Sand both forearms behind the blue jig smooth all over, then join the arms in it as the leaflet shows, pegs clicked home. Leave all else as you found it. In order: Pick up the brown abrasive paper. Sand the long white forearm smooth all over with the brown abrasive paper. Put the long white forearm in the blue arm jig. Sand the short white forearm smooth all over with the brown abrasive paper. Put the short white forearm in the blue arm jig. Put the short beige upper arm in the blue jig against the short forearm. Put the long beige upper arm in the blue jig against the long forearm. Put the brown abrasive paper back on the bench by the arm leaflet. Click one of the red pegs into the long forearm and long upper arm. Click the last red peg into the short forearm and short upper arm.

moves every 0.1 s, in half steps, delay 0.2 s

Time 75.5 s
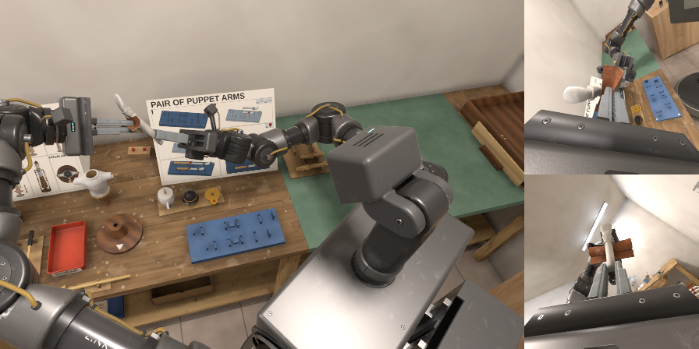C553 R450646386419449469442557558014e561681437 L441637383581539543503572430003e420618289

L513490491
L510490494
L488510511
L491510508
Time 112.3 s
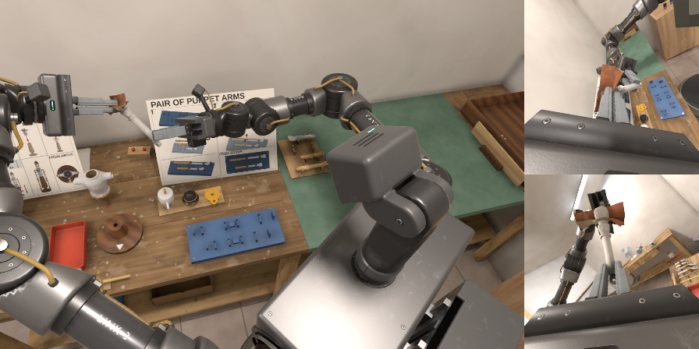C553 R449646384420475445442557558014e564662444 L434627387581538545504573431003e426613298

L513488494
L491510511
L491510511
L514492495
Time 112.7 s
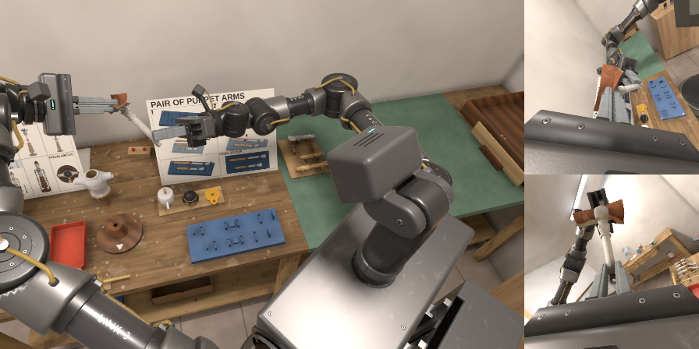C553 R449646384420475445442557558014e564662444 L434627387581538545504573432003e426612298

L514488495
L491510511
L489512509
L515492492
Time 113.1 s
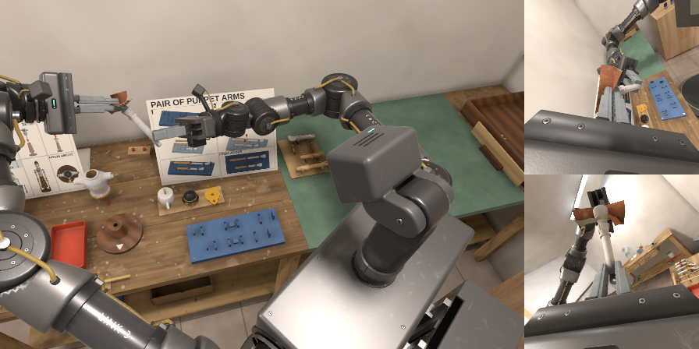C553 R449646384420475445442557558014e564662444 L435626388581538545504573431003e426612299

L515488492
L492510509
L489514509
L513494494
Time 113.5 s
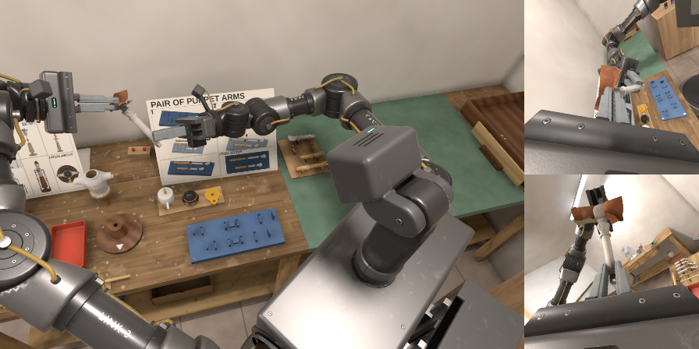C553 R449646384420475445442558558014e564662444 L435626388581538545504573432003e426612299

L513488494
L492510509
L492512512
L514494495
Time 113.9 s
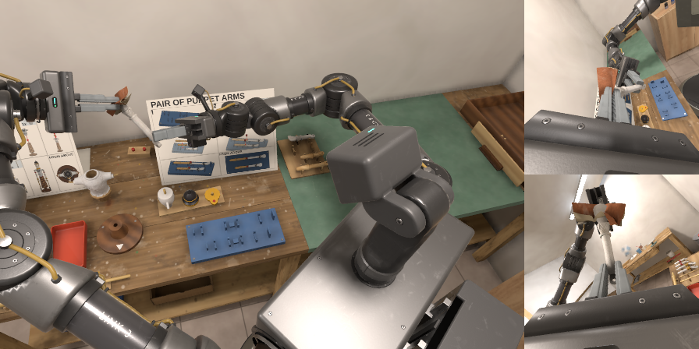C553 R449646384420475445442557558014e564662444 L435626388581538545504573431004e427612299

L514490495
L494510511
L491510511
L516492494
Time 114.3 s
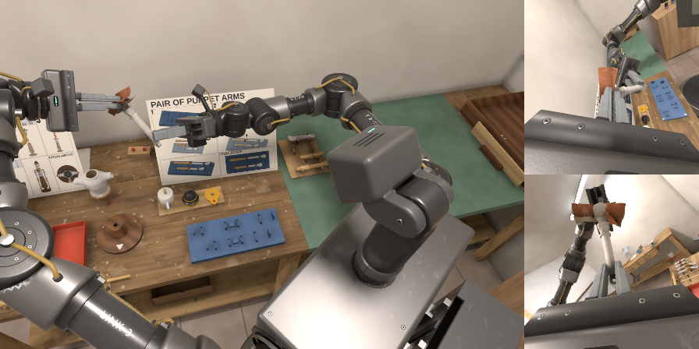C553 R449646384420475445442557558014e564662444 L435626389581538545504573432003e427612300

L515490492
L492510509
L491512511
L513492497
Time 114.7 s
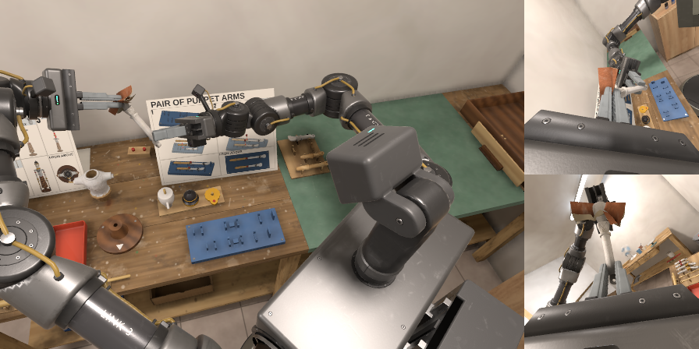C553 R449646384420475445442557558014e564662444 L436626389581538545504573431003e427612300

L514490495
L491510511
L492512509
L515492492
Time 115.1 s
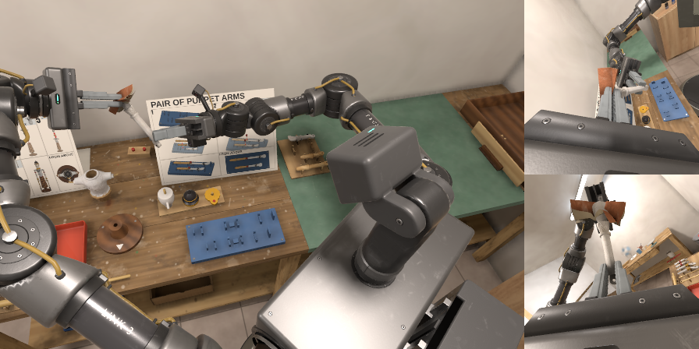C553 R449646384420475445442557558014e564662444 L436626390581538545504573431003e427612301

L516492494
L492512509
L491514511
L514492495
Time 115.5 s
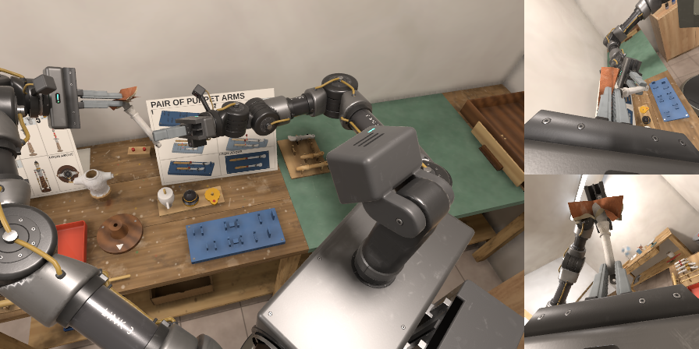C553 R449646384420475445442557558014e564662444 L436625390581538545504573432004e428612301

L516492494
L494512508
L492514509
L514494495498500501490
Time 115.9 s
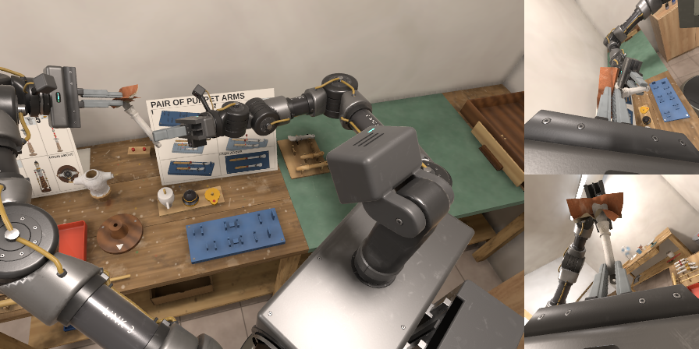C553 R449646384420475445442557558014e564662444 L436625391581538545504573432004e428612301

L513492497
L492512509
L492512509500502500500
L513494494
